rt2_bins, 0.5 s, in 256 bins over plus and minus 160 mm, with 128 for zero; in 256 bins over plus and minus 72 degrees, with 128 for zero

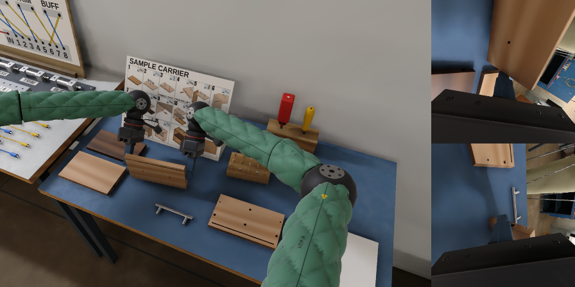R 697 85 65, -70 -10 -71, -70 -8 71, 0. L 669 310 66, -70 -7 -71, -70 -9 71, 0. Base. Camera 181 -216 931, 60 24 -76, 37 -93 0

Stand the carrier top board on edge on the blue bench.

0 128 128 125 128 127 128 253 128 128 126 128 128 128 254 128 128 128
